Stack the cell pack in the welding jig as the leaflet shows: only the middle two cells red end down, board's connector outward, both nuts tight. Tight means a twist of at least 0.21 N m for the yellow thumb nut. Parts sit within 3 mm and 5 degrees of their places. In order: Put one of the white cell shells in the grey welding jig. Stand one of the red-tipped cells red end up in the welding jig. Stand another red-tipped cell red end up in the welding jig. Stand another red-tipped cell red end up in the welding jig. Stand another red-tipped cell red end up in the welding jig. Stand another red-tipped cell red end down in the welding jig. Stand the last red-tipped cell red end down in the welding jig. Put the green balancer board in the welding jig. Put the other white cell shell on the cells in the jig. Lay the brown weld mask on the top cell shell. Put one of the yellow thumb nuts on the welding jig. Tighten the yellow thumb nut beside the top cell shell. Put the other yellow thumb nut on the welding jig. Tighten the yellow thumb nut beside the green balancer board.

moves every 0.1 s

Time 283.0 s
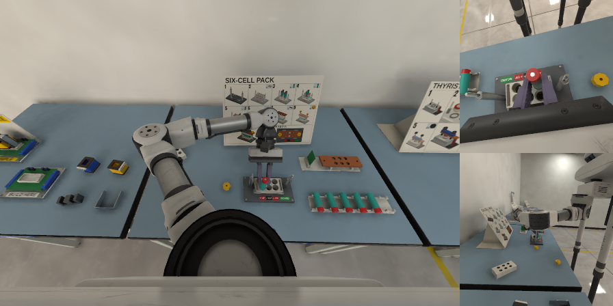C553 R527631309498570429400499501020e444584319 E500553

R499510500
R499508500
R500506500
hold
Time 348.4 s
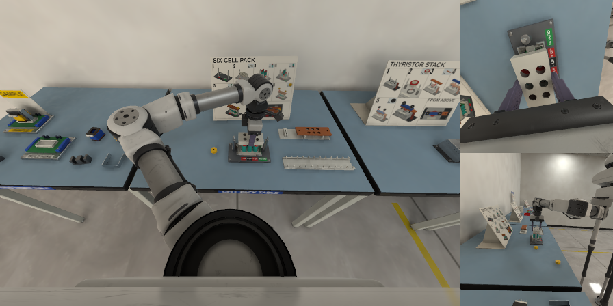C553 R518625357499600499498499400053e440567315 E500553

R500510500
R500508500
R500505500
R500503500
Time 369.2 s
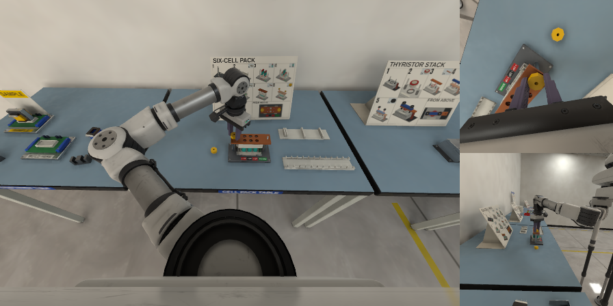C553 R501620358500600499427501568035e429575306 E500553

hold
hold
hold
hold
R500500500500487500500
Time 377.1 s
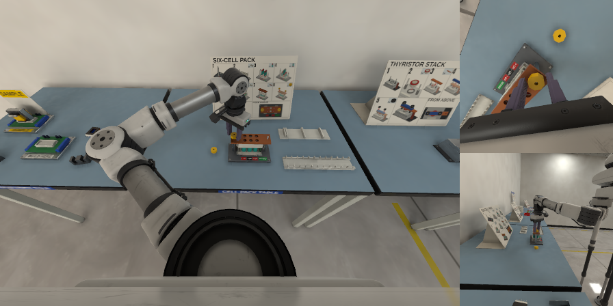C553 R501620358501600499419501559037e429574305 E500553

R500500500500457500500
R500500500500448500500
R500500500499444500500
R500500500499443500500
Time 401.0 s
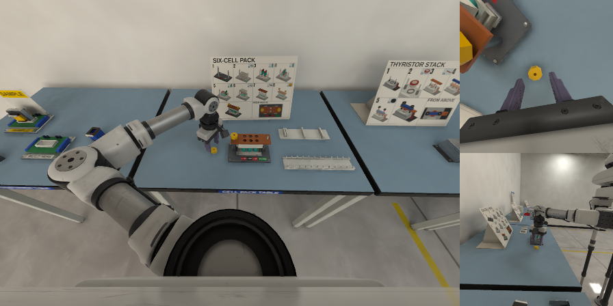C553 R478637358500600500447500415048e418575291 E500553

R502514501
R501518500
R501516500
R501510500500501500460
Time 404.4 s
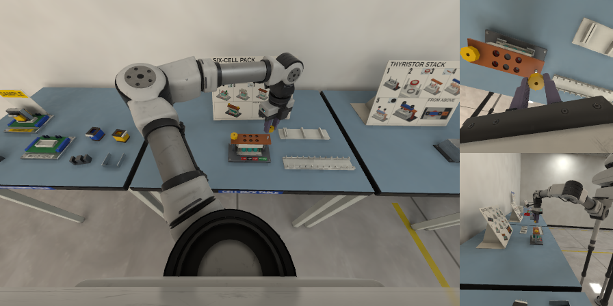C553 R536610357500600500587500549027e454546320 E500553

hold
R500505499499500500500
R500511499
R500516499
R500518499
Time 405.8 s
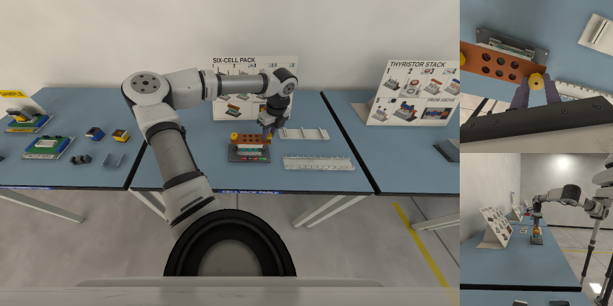C553 R536620357501600499587500549027e454551321 E500553

R500501499500529500500
R500501499500543500500
R500501499500552500500
R500501499500557500500
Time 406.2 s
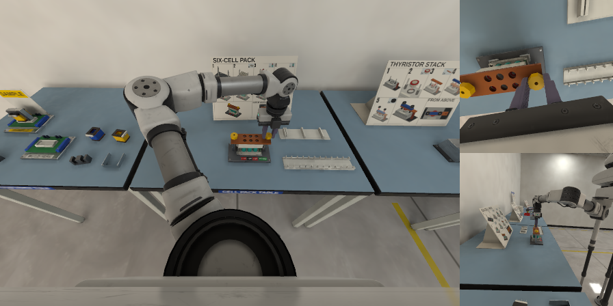C553 R536620357500600499600500495027e453554322 E500553

R500501499500557500500
R500501499500557500500
R500501499500558499500
R500501498500558499500e496515501
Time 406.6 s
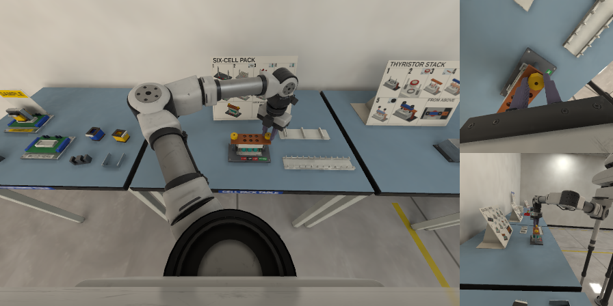C553 R536620357500600499564499423027e453558323 E500553

R500501498500558499500
R500501498500558499500
R500501499500558499500
R500501499500557499500
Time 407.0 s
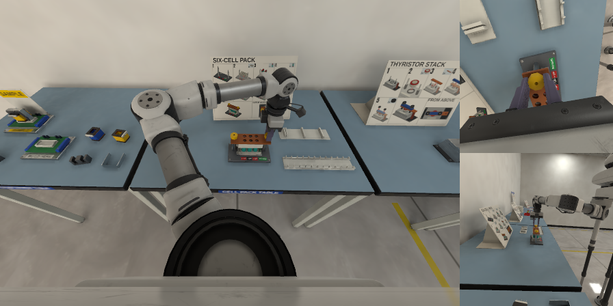C553 R536620357500600499487499401027e452562323 E500553

R500501499500557499500
R500501499500558499500
R500501499500558499500
R500501499500558499500
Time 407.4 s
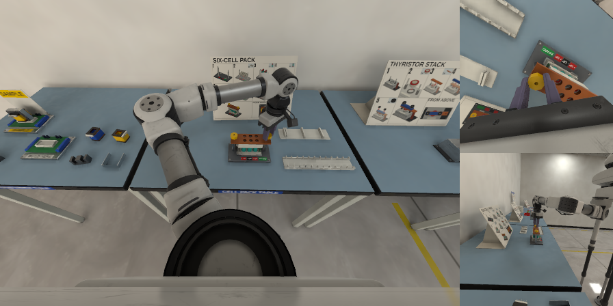C553 R536620357500600499419499442027e452565324 E500553

R500501499500558499500
R500501499500558499500e498511500
R500501499500557499500
R500501499500557499500
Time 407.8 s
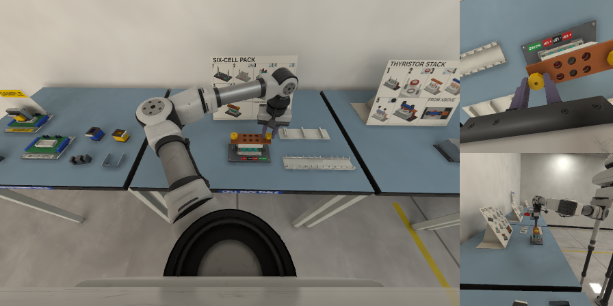C553 R536620357500600499402500520027e452568324 E500553

R500501499500556499500
R500501499500549499500
R500501499499538499510
R500501499499523499500
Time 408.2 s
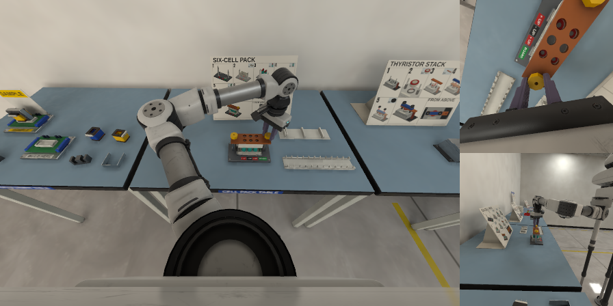C553 R536620357500600499437501578027e453569324 E500553

R500501499500510499500
hold
R500500500499501500500
hold
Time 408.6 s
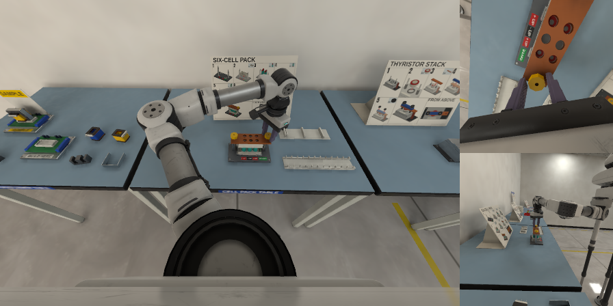C553 R536620357500600499445501583037e452570324 E500553

hold
hold
hold
R500500500500486500500
R500500500500471500500
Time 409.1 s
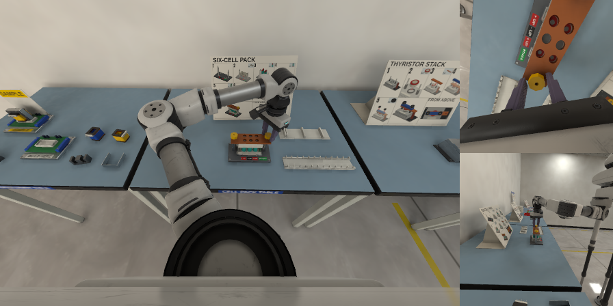C553 R536620357500600498439501579037e452569324 E500553

R500500500500457500500
R500500500500448500500e498499499
R500500500500444500500
R500500500500443500500
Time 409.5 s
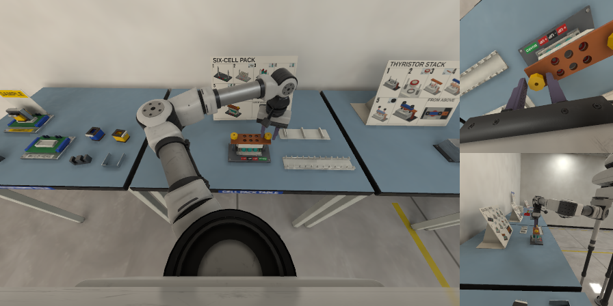C553 R536620357501600499402501521037e452569324 E500553

R500500500499442500500
R499500500499442500500
R499500500500443500500
R500500500500443501500
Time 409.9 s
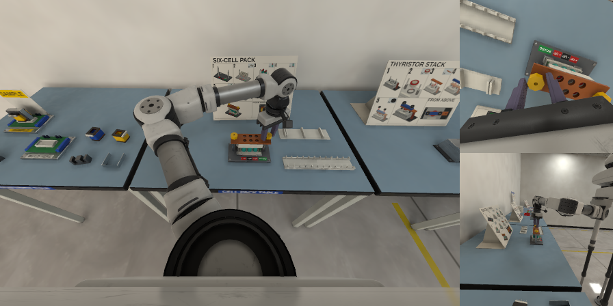C553 R536620357501600499419500442037e452566323 E500553

R500500500499443500500
R500500500499442500500
R500500500500442500500
R500500500500443500500
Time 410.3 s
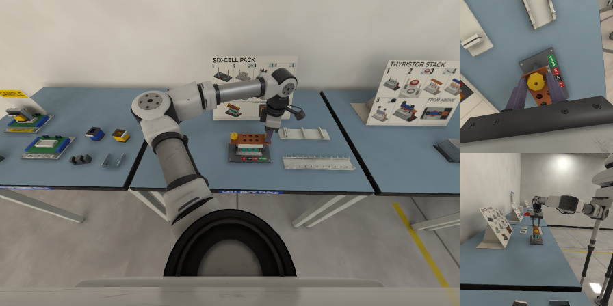C553 R536620357500600499489499401037e452562323 E500553

R500500500500443500500
R500500500499443500500
R500500500499443500500
R500499500500443500500e501493499
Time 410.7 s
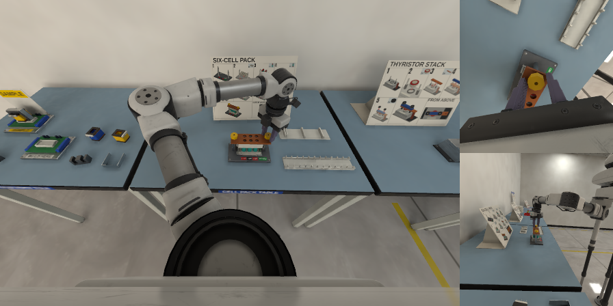C553 R536620357501600498566498425037e452558323 E500553

R500499500500442501500
R500500500500442501500
R500500500500443500500
R500500500500443500500
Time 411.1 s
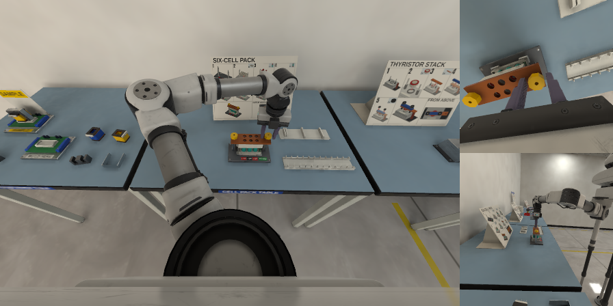C553 R536620357500600499600500498037e453554322 E500553

R500500500499443500500
R500500500499443500500
R500500500500442500500
R500500500500444500500
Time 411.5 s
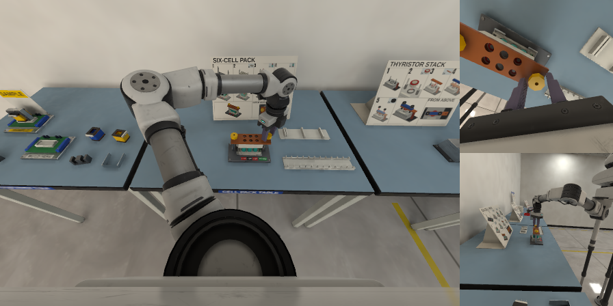C553 R536620357501600499569500573037e454549321 E500553

R500500500500452500500
R500500500499463500500
R500500500499479500500
R500500500500492500500
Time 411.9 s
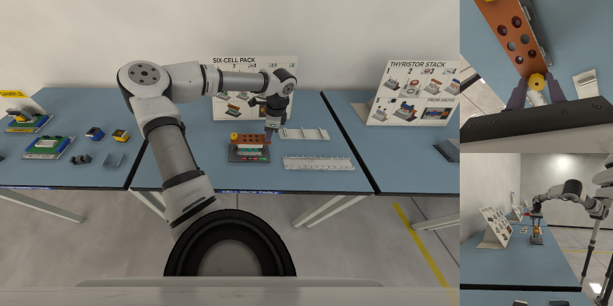C553 R536620357501600498521501598037e455545320 E500553

hold
R500500500500500500463
hold
hold
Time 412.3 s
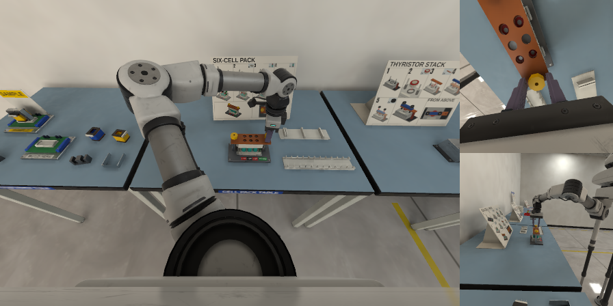C553 R536620357501600499519501598030e455545320 E500553

hold
R500500499500503500500
R500500499500514500500
R500500499500528500500
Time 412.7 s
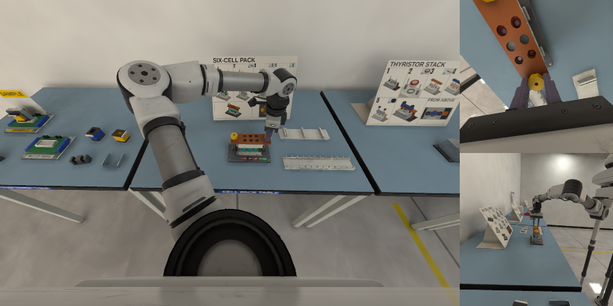C553 R536620357501600499527501596027e455545320 E500553

R500500499500543500500e496514503
R500500499501552500500
R500500499501557500500
R500500499501558500500
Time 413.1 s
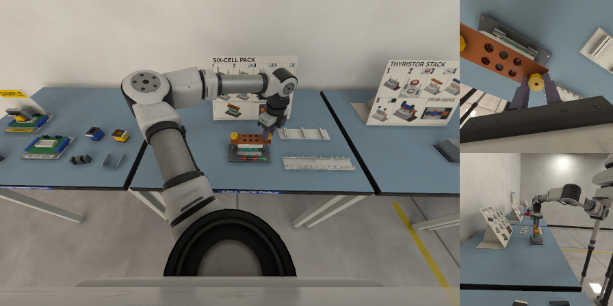C553 R536620357500600498582501557027e454550321 E500553

R500500499501558499500
R500500499501558499500
R500500499501558499500
R500500499500558499500e495514501
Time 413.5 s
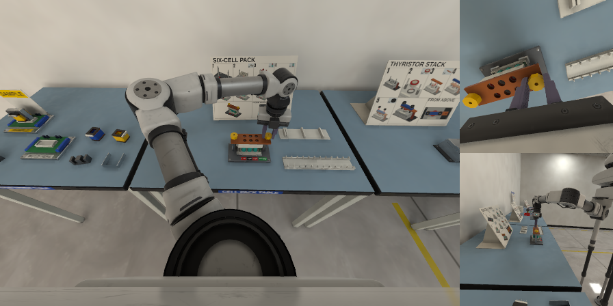C553 R536620357500600499597500477027e453555322 E500553

R500500499500558499500
R499500499500558499500
R499499499500558499500
R499499499500558499500
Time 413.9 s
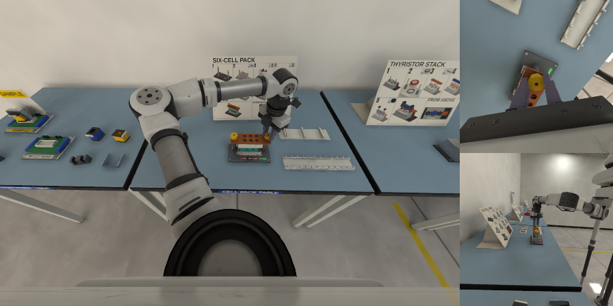C553 R536620357500600499549499413027e453560323 E500553

R499499499500558499500
R499499499500558499500
R499499499500557499500
R499499499500557499500e499512501
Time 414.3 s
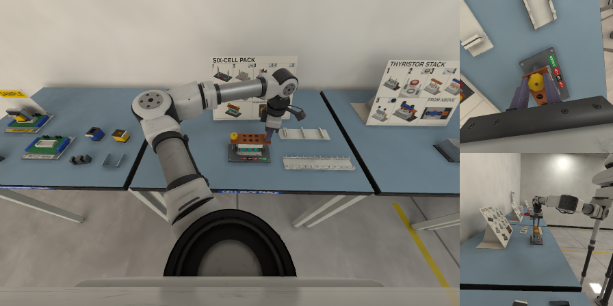C553 R536620357500600499469499405027e452563323 E500553

R499499499500558499500
R499499500500558499500
R499499500500558499500
R499499500500558499500
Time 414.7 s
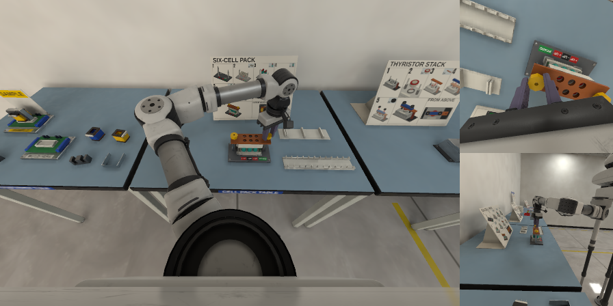C553 R536620357500600499409500459027e452566324 E500553

R500499500500558499500
R500499500500558499500
R500499500500558499500
R500499500500556499500
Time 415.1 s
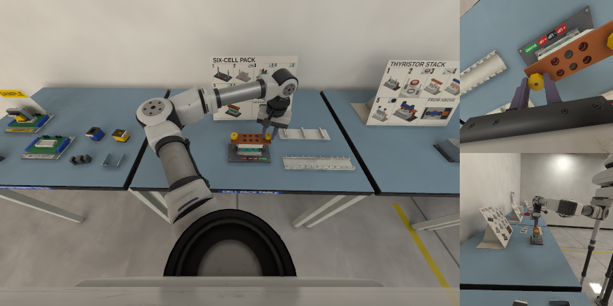C553 R536620357500600499409500541027e452568324 E500553

R500499500499548499500e499508500
R500499500499537499510
R500499500499522499500
R500499500499510499500
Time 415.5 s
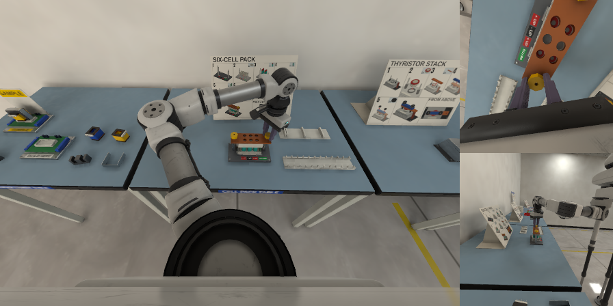C553 R536620357500600499443500582027e452570324 E500553

hold
hold
hold
hold
hold
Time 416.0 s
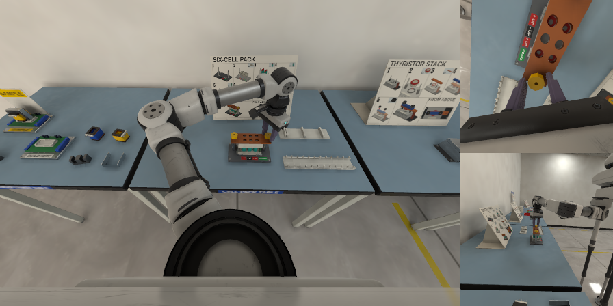C553 R536620357501600499445502584037e452570324 E500553

R500500500500486500500
R500500500500471500500
R500500500500457501500
R500500500500448501500
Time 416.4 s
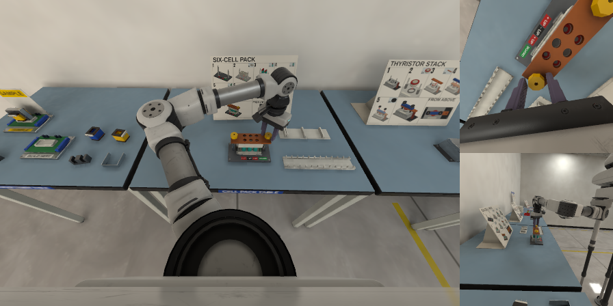C553 R536620357500600499419501558037e452569324 E500553

R500500500500443500500
R500500499500442500500
R500500499499443500500e500498500
R500500500499443500500
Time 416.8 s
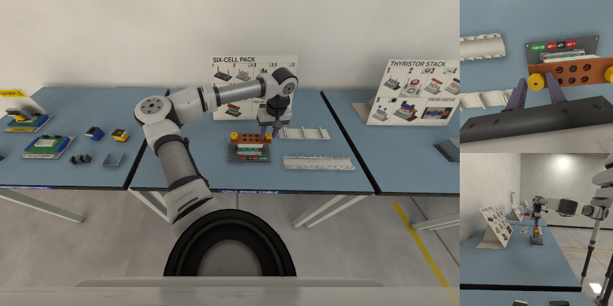C553 R536620357500600499402500480037e452567324 E500553

R500500500500443500500
R500500500500443500500
R500500500500442500500
R500500501500442500500
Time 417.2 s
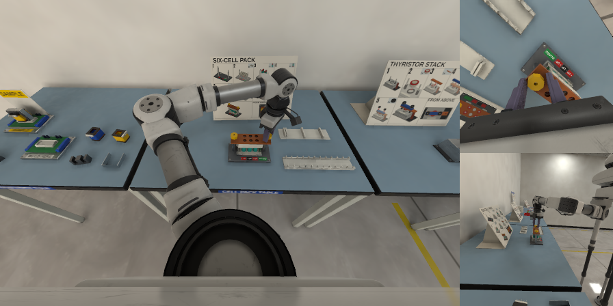C553 R536620357500600499449499414037e452564323 E500553

R500500500500443500500
R500500500499443500500
R500500500499443500500
R500499500500443500500
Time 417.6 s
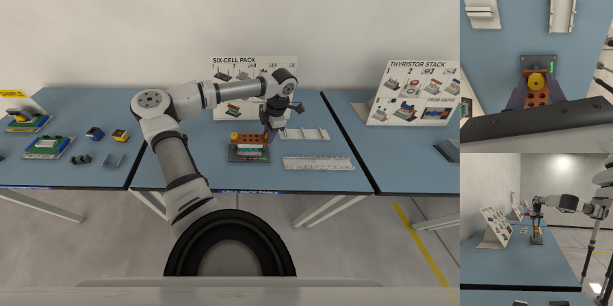C553 R536620357500600499529498404037e452561323 E500553

R500500500500442500500
R500500500499442500500
R500500500499443500500
R500500500500443501500e501492499
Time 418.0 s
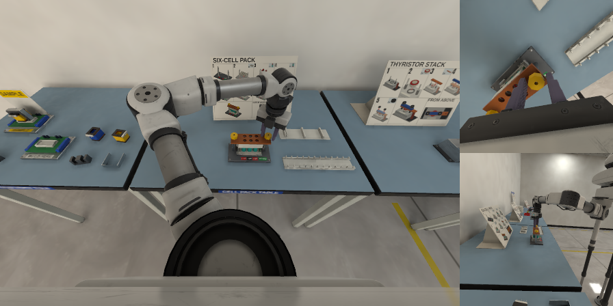C553 R536620357501600498591499458037e453557322 E500553

R500500500500443501500
R500500500500443500500
R500500500500442500500
R500500500500442500500
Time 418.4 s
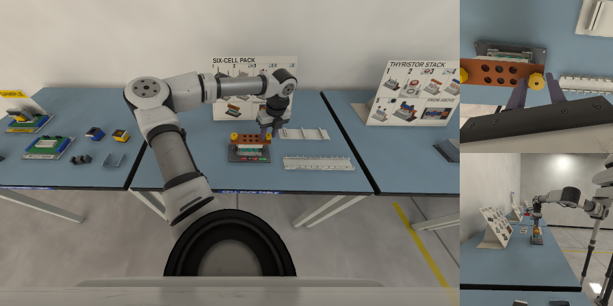C553 R536621357501600499592500539037e453553322 E500553

R500500500499443500500
R500499500499445500500
R500500500499452500500
R500500500500462500500
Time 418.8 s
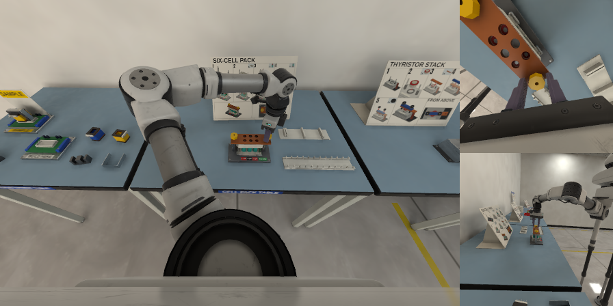C553 R536620357501600499538501592037e454547320 E500553

R500500500500478501500
hold
hold
R500500500500501500463
hold
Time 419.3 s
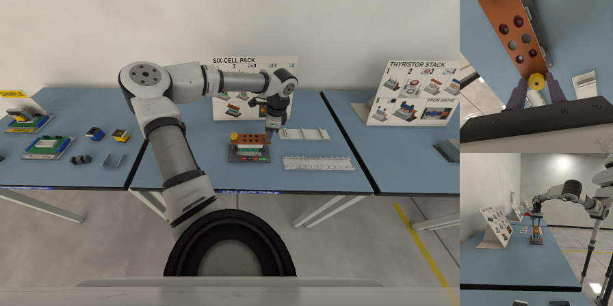C553 R536620357500600499520501598037e455546320 E500553

hold
hold
hold
hold
R500500499500502500500
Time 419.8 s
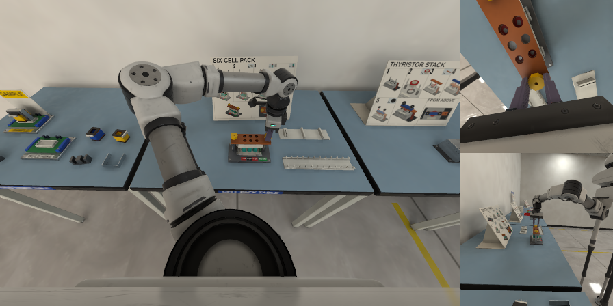C553 R536620357500600499520501598027e455546320 E500553

R500500499500513499500
R500500499500528499500
R500500499500543499500
R500500499500552499500
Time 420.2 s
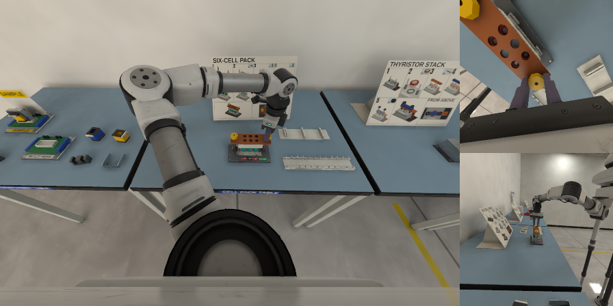C553 R536620357500600499554501584027e455548321 E500553

R500500499500557499500e496517503
R500500499500558499500
R500500499500558499500
R500500499500558499500
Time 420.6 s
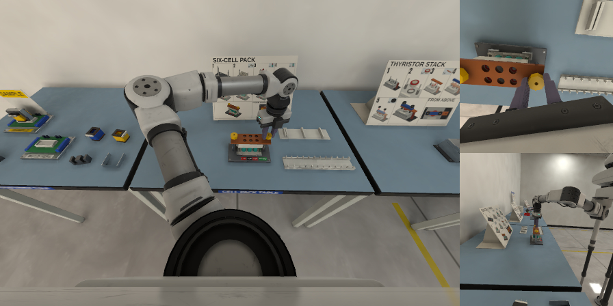C553 R536620357500600499598500518027e454553322 E500553

R500500499500558499500
R500500499500558499500
R500500499500558499500
R499500499500558499500
